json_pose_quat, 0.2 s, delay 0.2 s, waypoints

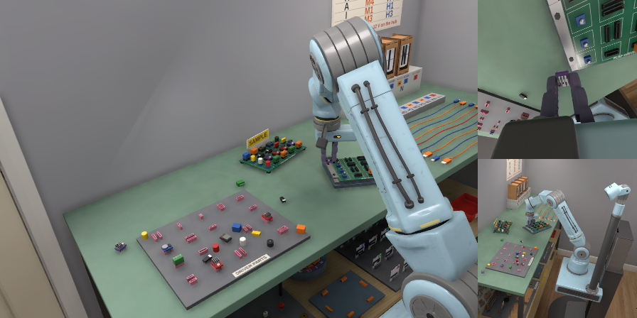R 521 -211 82, 1 0 -100, -66 -76 0, 16. Base. Camera -110 469 577, 75 -47 -47, -57 -82 -8
{"arm": {"position": [0.521, -0.211, 0.082], "rotation": [0.000, 0.937, -0.350, 0.003], "gripper": 0.016}, "base": [0.000, 0.000, 0.000]}

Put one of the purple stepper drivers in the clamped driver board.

{"arm": {"position": [0.492, -0.283, 0.068], "rotation": [0.003, 0.961, -0.278, 0.001], "gripper": 0.000}, "base": [0.000, 0.001, 0.000]}
